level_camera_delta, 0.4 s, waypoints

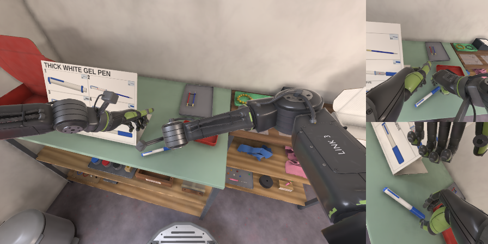R -46 531 346, 10 99 3, -31 0 95, 27, tips 15 26 124, 24 68 125, 6 68 125, -10 40 66, -21 39 60. L -124 418 314, 61 77 -16, -2 -18 -98, 0, tips 64 -96 80, 22 -66 97, 5 -69 103, -12 -63 97, -30 -57 83. Base. Head 0 49. Camera 570, 0 76 66, 100 0 0

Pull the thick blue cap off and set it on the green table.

R501527499500501500500t500499500i500500500m500499500r500500500l501500500 L500500500500500500500t500500500i500500500m500499500r500500500l500500500 B500500500 E500500
